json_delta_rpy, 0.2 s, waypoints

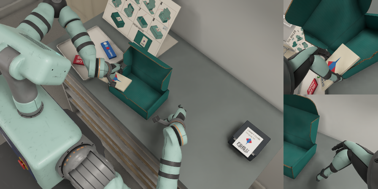R 465 -197 125, 13 51 -85, 99 0 15, 61, tips 13 -10 103, 13 89 104, 5 37 62. L 419 103 108, 0 1 -100, -97 -25 0, 65, tips 13 0 104, 18 -77 105, 4 -78 105. Base. Camera -15 -462 1110, 39 36 -85, 72 -69 4

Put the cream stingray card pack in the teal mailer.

{"right": {"position": {"x": -0.2, "y": -0.5, "z": 0.2}, "grip": 0.76, "thumb": {"thumb_x": -0.3, "thumb_y": 0.8, "thumb_z": 0.1}, "index": {"index_x": 0.1, "index_y": 0.0, "index_z": 0.0}, "middle": {"middle_x": 0.0, "middle_y": 0.0, "middle_z": -0.1}}, "left": {"position": {"x": 15.9, "y": -49.0, "z": 0.6}, "rotation": {"roll": -0.4, "pitch": -0.1, "yaw": -4.0}, "grip": 0.62, "thumb": {"thumb_x": 0.2, "thumb_y": -12.7, "thumb_z": 0.6}, "index": {"index_x": -0.2, "index_y": 7.2, "index_z": 0.7}, "middle": {"middle_x": 0.0, "middle_y": 4.7, "middle_z": 0.0}}}
